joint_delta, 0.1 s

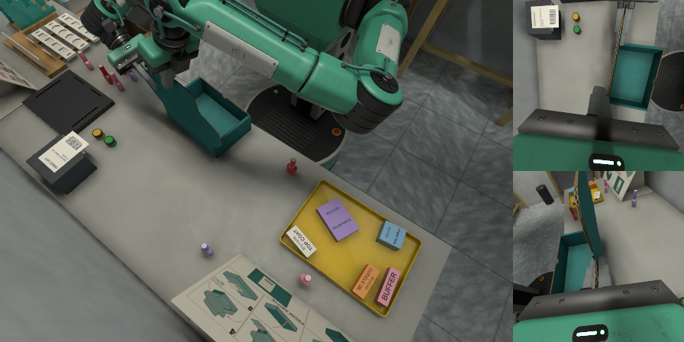R joints 68 47 -57 101 -63 65 -42, 597 -109 167, 1 85 -53, 100 -3 -3, 2. L joints 103 23 -75 89 97 -91 -26, 621 16 277, 18 -27 -94, -98 4 -20, 0. Torso joints 462. Base. Camera 832 481 752, -33 -31 -89, -67 74 -1

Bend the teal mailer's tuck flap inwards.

R496500499499500498496498 L491522505570500505548500 B500500500
